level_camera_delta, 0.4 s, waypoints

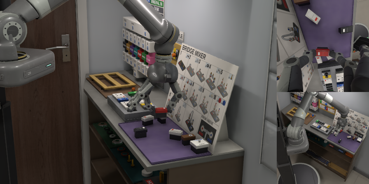R 82 544 1540, -4 100 -1, -99 -4 -11, 38, tips 0 -32 175, 30 116 164, 0 29 177, -30 113 167. Base. Camera 633, 0 30 95, 100 0 0

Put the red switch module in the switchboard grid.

R452480569500491500485t500520494i500487508m500470489r500495503 B500500500
